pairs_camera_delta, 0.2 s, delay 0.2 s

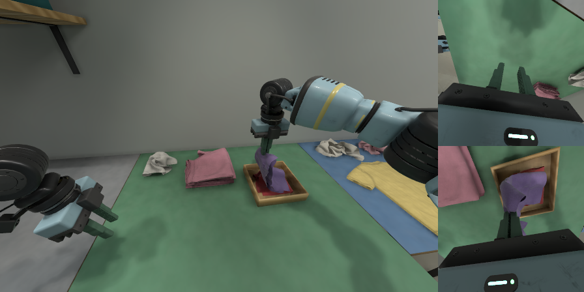R 168 19 535, 2 83 55, 99 -9 11, 2. L -270 194 359, 28 74 61, -27 -55 79, 30. Base. Head -6 34. Camera 503, 0 -82 -57

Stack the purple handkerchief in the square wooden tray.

R: position x=-25 y=+21 z=+10 grip=-1 | L: position x=+0 y=+0 z=+0
